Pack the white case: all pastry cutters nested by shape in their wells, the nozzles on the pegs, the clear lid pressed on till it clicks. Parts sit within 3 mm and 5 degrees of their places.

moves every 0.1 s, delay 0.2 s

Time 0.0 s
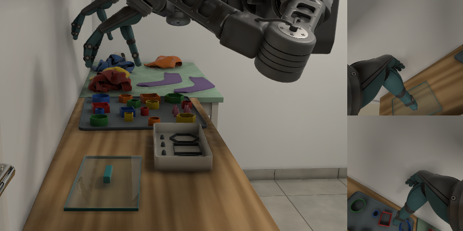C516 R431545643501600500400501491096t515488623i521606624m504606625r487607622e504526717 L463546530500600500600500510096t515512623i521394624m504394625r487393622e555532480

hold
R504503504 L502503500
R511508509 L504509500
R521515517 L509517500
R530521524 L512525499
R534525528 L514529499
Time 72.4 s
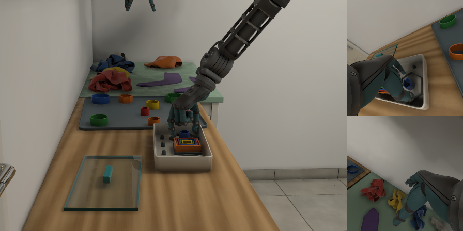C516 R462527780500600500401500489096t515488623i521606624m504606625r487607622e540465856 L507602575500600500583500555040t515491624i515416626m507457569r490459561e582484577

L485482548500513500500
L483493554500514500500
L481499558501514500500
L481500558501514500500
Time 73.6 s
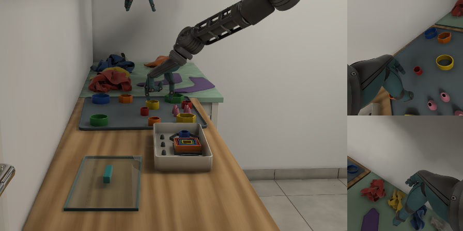C516 R462527780500600500401500489096t515488623i521606624m504606625r487607622e540465856 L486593636500600500600500505039t515490624i515416625m507456574r490460566e574501584

L482500557500513500500e473525524
L481499557500514500500
L481499556500514500500
L482500557501514500500
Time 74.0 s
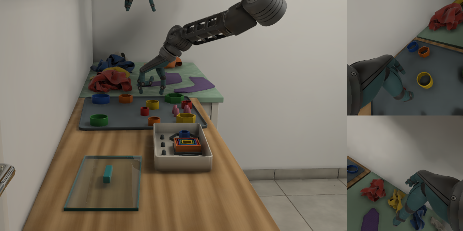C516 R462527780500600500401500489096t515488623i521606624m504606625r487607622e540465856 L478593658500600500599500486039t515490624i515416625m507456574r490460566e565513593

L482500557501514501500
L482499557500514501500
L482499557500513500500e465510534
L481500557500513500500
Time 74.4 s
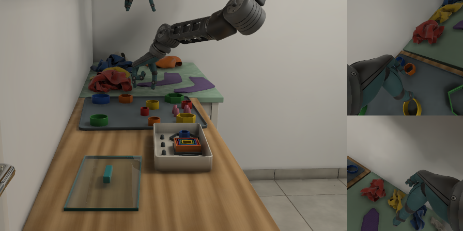C516 R462527780500600500401500489096t515488623i521606624m504606625r487607622e540465856 L469593684500600500594500465039t515490624i515416625m507456574r490460566e549522608

L481500556500514500500
L482500556500514500500
L482499556500514500500
L481499556501513501500
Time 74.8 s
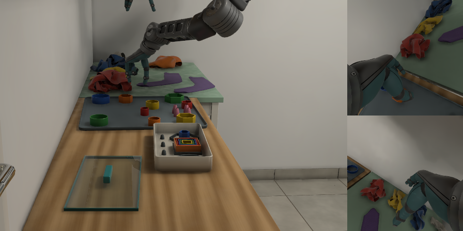C516 R462527780500600500401500489096t515488623i521606624m504606625r487607622e540466856 L462593705500600500586499449039t515490624i515416625m507456574r490460566e538524620

L481499557501513501500
L482500556500514500500
L482502556500514500500e472483556
L482505554500513500500e474478559
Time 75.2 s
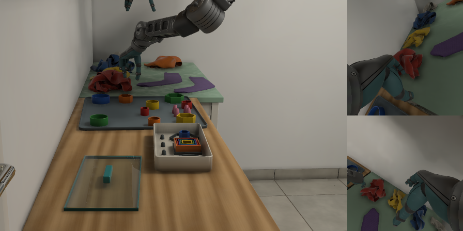C516 R462527780500600500401500489096t515488623i521606624m504606625r487607622e540466856 L453593727500600500575500434039t515490624i515416625m507456574r490460566e525523638

L487513540500511500500e482479552
L491517523500508501500e492486541
L496514507
L499506502
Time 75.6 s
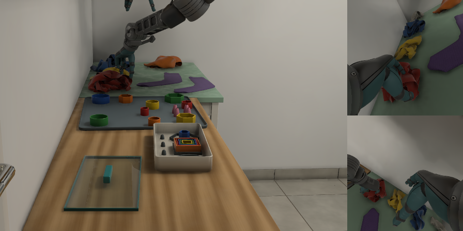C516 R462527780500600500401500489096t515488623i521606624m504606625r487607622e540466856 L447596747501600500562499422039t515490624i515416625m507456574r490460566e515515661

hold
hold
hold
hold
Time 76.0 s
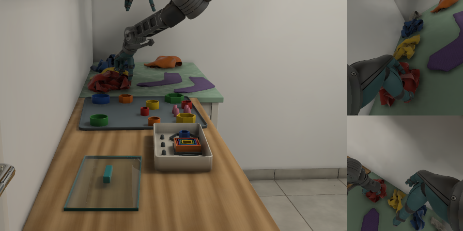C516 R462527780500600500401500489096t515488623i521606624m504606625r487607622e540465856 L446599748500600500561500421039t515490624i515416625m507456574r490460566e514514667

hold
L500489499e494496490
L500478499e488491482
L499471499e487489480
L501473499
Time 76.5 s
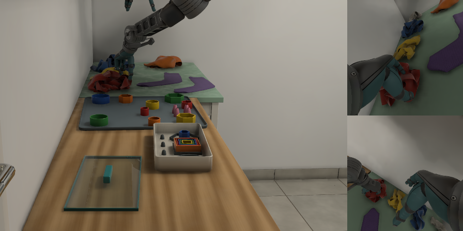C516 R462527780500600500401500489096t515488623i521606624m504606625r487607622e540465856 L446595748500600500561500421039t515490624i515416625m507456574r490460566e512512663

L507478494500498499500
L513485485500496499500
L523493471500493499500
L531498462500491499500
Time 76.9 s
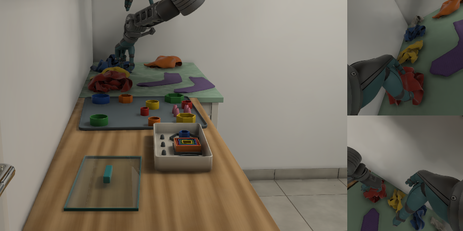C516 R462527780500600500401500489096t515488623i521606624m504606625r487607622e540465856 L448586746500600500562500422039t515490624i515416625m507456574r490460566e510510657

L535500458500490500500
L535500458500490500500
L535500458500490500500
L535500457500490499500
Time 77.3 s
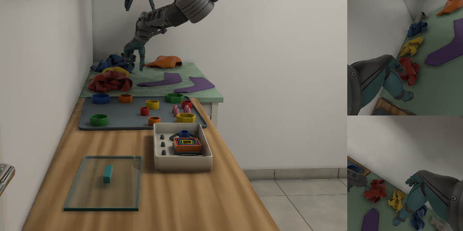C516 R462527780500600500401500489096t515488623i521606624m504606625r487607622e540465856 L460585731500600500572500430039t515490624i515416625m507456574r490460566e516515638

L535500457500490499500
L535500457500490499500
L535500457500490500500
L534500457500490500500
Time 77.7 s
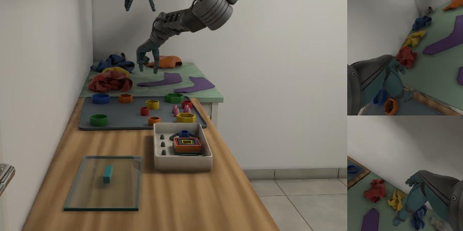C516 R462527780500600500401500489096t515488623i521606624m504606625r487607622e540465856 L475584714500600500581500441039t515490624i515416625m507456574r490460566e530519620

L534501457500490499500
L534500458500490499500
L535500457500490500500
L535501457499490500500
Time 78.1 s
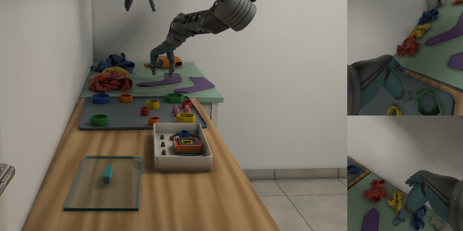C516 R462527780500600500401500489096t515488623i521606624m504606625r487607622e540465856 L489585697500600501588500453039t515490624i515416625m507456574r490460566e545518605

L534502457499490500500e533478470
L533505459500490499500e530476474
L529517464500490499500e527483482
L524530472500490500500e522495493
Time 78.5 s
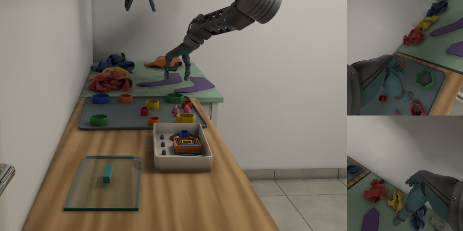C516 R462527780500600500401500489096t515488623i521606624m504606625r487607622e540465856 L504585680500600500594500466039t515490624i515416625m507456574r490460566e561511592

L514534484500492500500
L507529493500494500500
L501517498
L500507500
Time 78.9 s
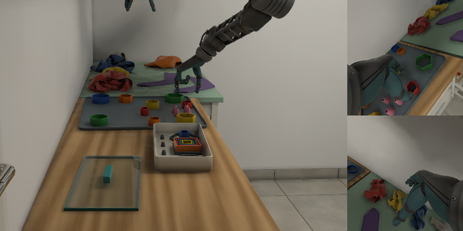C516 R462527780500600500401500489096t515488623i521606624m504606625r487607622e540465856 L512596670500600500598500478039t515490624i515416625m507456574r490460566e570508588

hold
hold
L500502499500493500500t500495500i500505500
L499504499500487500500m500500499
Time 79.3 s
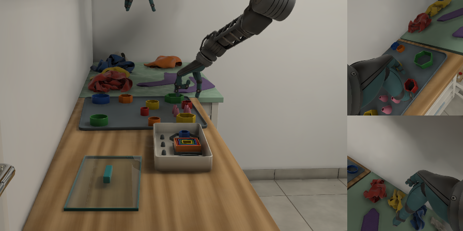C516 R462527780500600500401500489096t515488623i521606624m504606625r487607622e540465856 L512599670500600500598500480039t515490624i515416625m507456574r490460566e571510590

L499505499500484500500m499500500
L498504499499484500500t500494500i500506500m500500499
L499504499499483500500t500501500i500501500m500500501
L499505499500484500500t500501500i500499500
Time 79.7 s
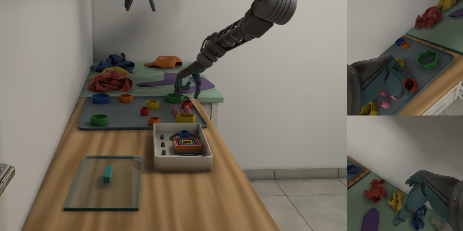C516 R462527780500600500401500489096t515488623i521606624m504606625r487607622e540465856 L512601669500600500600500500030t515485624i515422625m506456574r490460566e573514594

L500509499500490500500t500502500
L500512499
L500512500
L500509501e496502502
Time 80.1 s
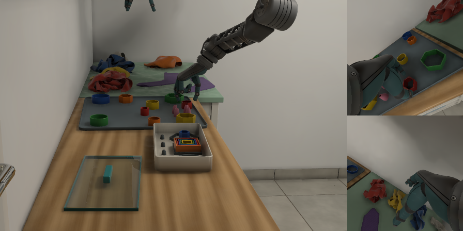C516 R462527780500600500401500489096t515488623i521606624m504606625r487607622e540465856 L512603669500600500599500515031t515485624i515421625m506456575r490460566e574518597

L500505501
hold
hold
hold
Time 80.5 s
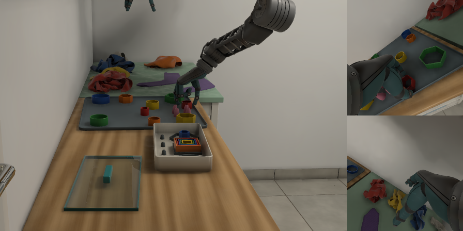C516 R462527780500600500401500489096t515488623i521606624m504606625r487607622e540465856 L512606669500600500599500515032t515485624i515421625m506456575r490460566e573519598

Lt500495500i500505500
hold
Lt500495500i500505500
Lt500496500i500505500
Lt500496500i500505500
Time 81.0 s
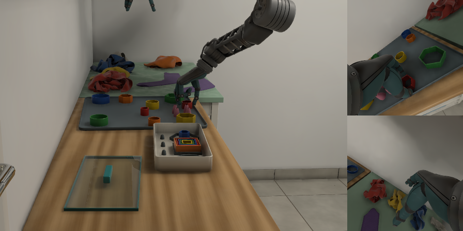C516 R462527780500600500401500489096t515488623i521606624m504606625r487607622e540465856 L512606669500600500599500515026t515481624i515425625m506456575r490460566e573519598

Li500505500
Lt500498500i500503500m500500499
Lt501491498i501509498m500500498r500500499
Lt501484497i502516496m500500497r500500497
Lt501482496i502518495m500500497
L500498500t501481496i502519495m500500497r500500497
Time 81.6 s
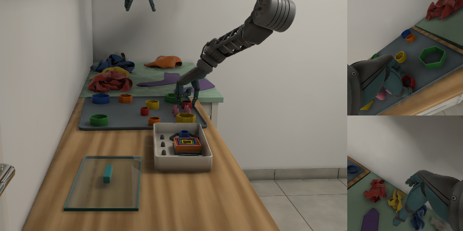C516 R462527780500600500401500489096t515488623i521606624m504606625r487607622e540465856 L512606669500600500599500515020t515478624i515430625m506456573r490459564e573519598

L500488500m500500497r500500497
L500477497t502481495m500500497
L499468485500498500500m500500497r500500497
L497467471500495500500
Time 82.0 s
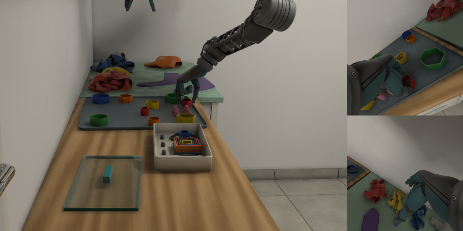C516 R462527780500600500401500489096t515488623i521606624m504606625r487607622e540465856 L512602669500600500599500515019t515478624i515430625m507456569r490459561e574517597

L496478456500493500500m500500497r500499497
L496491448500492500500
L496499443500492499500m500500497r500499498
L496500442500492499500
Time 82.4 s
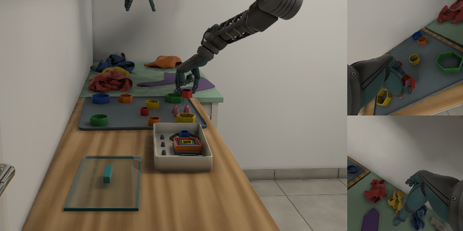C516 R462527780500600500401500489096t515488623i521606624m504606625r487607622e540465856 L511593656500600500598500522019t515477624i515430625m507456566r490459558e575509589

L496501442500493500500m500499498r500499499e501462481
L496500442500493500500
L495500442499492500500
L496500442499492500500
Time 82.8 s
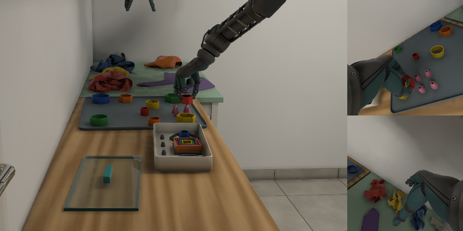C516 R462527780500600500401500489096t515488623i521606624m504606625r487607622e540465856 L510593630500600500594500533020t515477624i515430625m507455563r490458556e577490579

L497501442500492500500
L496500442500492500500
L495500442500493500500
L496501443500493500500
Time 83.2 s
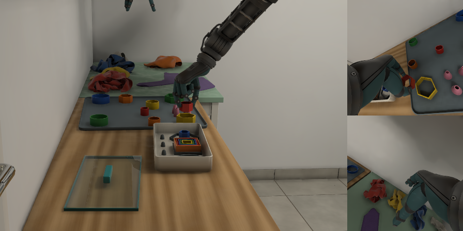C516 R462527780500600500401500489096t515488623i521606624m504606625r487607622e540465856 L509593609500600500591500542020t515477624i515430625m507455563r490457556e578481576

L496501442499492500500
L497503445499492500500
L497507458500494500500
L498509474500496500500t500481496i503519495
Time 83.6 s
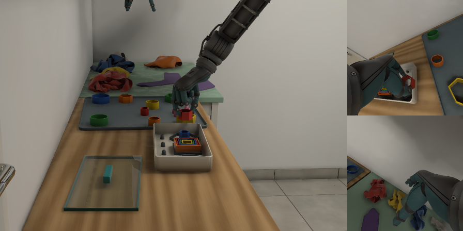C516 R462527780500600500401500489096t515488623i521606624m504606625r487607622e540465856 L508593585500600500586500552020t515477624i515430625m507455563r490457556e579473574

L499507489
hold
hold
hold
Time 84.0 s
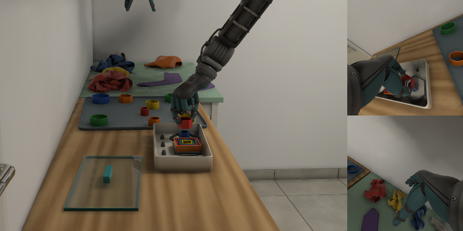C516 R462527780500600500401500489096t515488623i521606624m504606625r487607622e540465856 L508595576500600500583500556020t514477624i515430625m507455563r490457556e578473574

hold
L500500500
hold
Lt503481495
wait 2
L500503500
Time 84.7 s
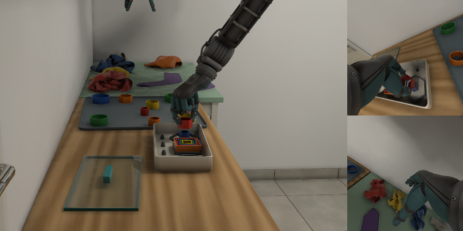C516 R462527780500600500401500489096t515488623i521606624m504606625r487607622e540465856 L508596576500600500583500556020t514477624i515430625m507455563r490457556e578473574

L499507501
L499515501
L500520500500499500500
L500520500
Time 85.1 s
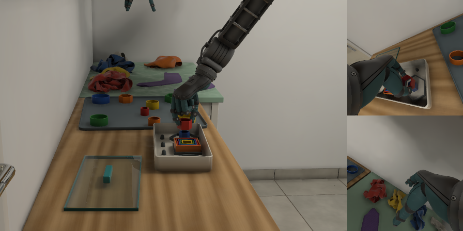C516 R462527780500600500401500489096t515488623i521606624m504606625r487607622e540465856 L508597576500600500583500556020t515477624i515430625m507455563r490457556e578476575

L500515501
L500510500
L500506500
hold
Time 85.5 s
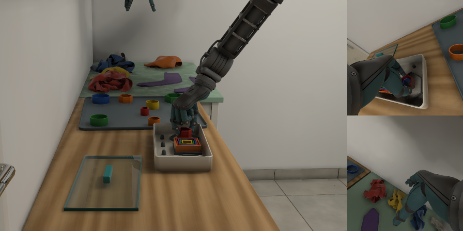C516 R462527780500600500401500489096t515488623i521606624m504606625r487607622e540465856 L508605576500600500583500556020t515477624i515430625m507455563r490457556e578482576

hold
L500501500
hold
Lt502486497i502514497
Lt500495499i500505499
L500500500t500501500i500499500
Lt500503500i500497500
Lt500505500i500495500
L500499500t500516500i500483500m500501505r500501504
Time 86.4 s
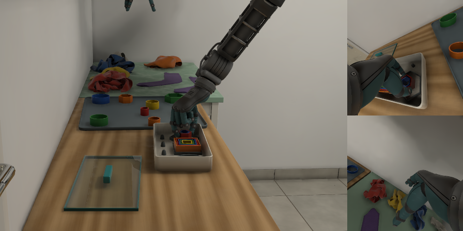C516 R462527780500600500401500489096t515488623i521606624m504606625r487607622e540465856 L508606576500600500583500556022t515479624i515429626m507455563r490457556e578483576

L500497500t500516500i500484500m500502507r500502506
L500487500t500511500m500502508r500503507
L499477502m500500506r500501505
L493471513r500500504
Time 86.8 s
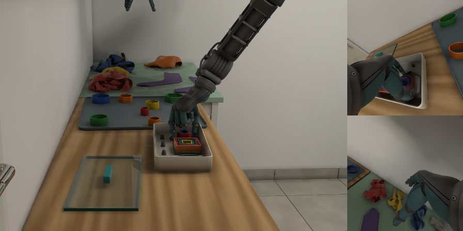C516 R462527780500600500401500489096t515488623i521606624m504606625r487607622e540465856 L508605576500600500583500556041t515492625i515415626m507456567r490459559e578483576

L487472528500501500500m500499502
L481482542
L477493548m500500501
L476499552e491529507
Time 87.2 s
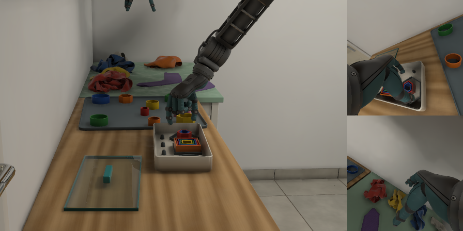C516 R462527779500600500401500489096t515488623i521606624m504606625r487607622e540465856 L505595581500600500583500556047t515496625i515411626m507456573r490460565e578475574

L476500552500501500500e487532510
L476500551
L476500551500501500500
L476500551
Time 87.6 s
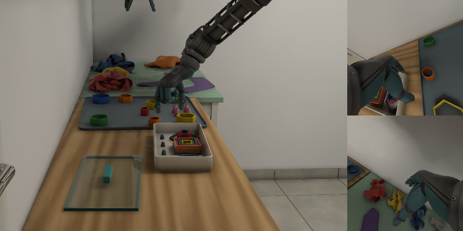C516 R462527780500600500401500489096t515488623i521606624m504606625r487607622e540465856 L495593601500600500583500556047t515496625i515411626m507457574r490460566e575485577

L476500551
L476500551500501500500
L476500551e477533525
L476500551e475531528
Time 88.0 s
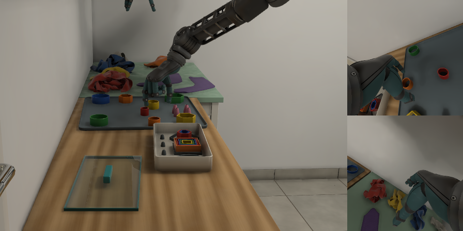C516 R462527780500600500401500489096t515488623i521606624m504606625r487607622e540465856 L485593621500600500584500555047t515496625i515411626m507457574r490460566e568500584

L476500550e474529531
L477499551500501501500e475527534
L477500551e474525536
L476500551e474522538
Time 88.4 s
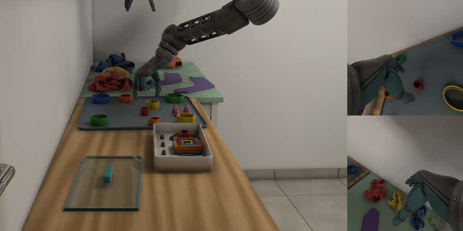C516 R462527780500600500401500489096t515488623i521606624m504606625r487607622e540465856 L475593642501600500584499554047t515496625i515411626m507457574r490460566e558514595

L476500551e473519540
L476499551500501500500e473515542
L477500550e474513543
L476502550e475510545
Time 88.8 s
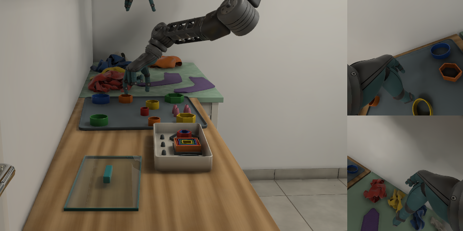C516 R462527780500600500401500489096t515488623i521606624m504606625r487607622e540465856 L463593665500600500584500554047t515496625i515411626m507457574r490460566e544524614

L478507548e477507545
L484513536500501501500
L491518520
L497514507
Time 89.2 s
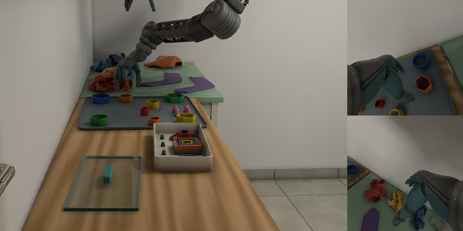C516 R462527780500600500401500489096t515488623i521606624m504606625r487607622e540466856 L455594682501600500585499553047t515496625i515411626m507457574r490460566e536527628

hold
hold
hold
hold
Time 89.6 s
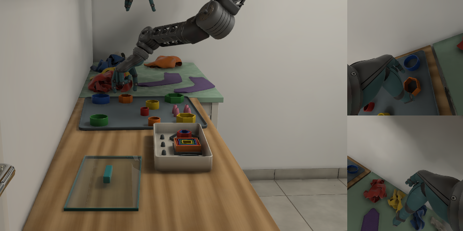C516 R462527780500600500401500489096t515488623i521606624m504606625r487607622e540465856 L452599688500600500585500552047t515496625i515411626m507457574r490460566e534528635

hold
L500502500500495500500t501496500i500505500
L501503500500490500500
L501504501500487500500t500496500
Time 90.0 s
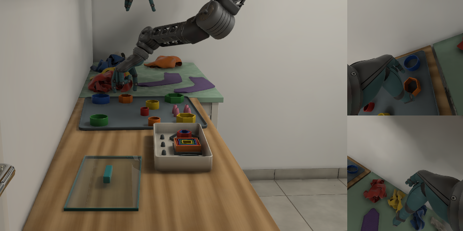C516 R462527780500600500401500489096t515488623i521606624m504606625r487607622e540465856 L452599688500600500585500553047t515496625i515411626m507457574r490460566e534528635

L501503501500487500500t500499500
L501504500500487500500t500493500i500507500m500500499r500500499
L501504500500488500500t500498500i500503500m499500500r500500501
L500507501t500490499i500510499m500500498r500500498
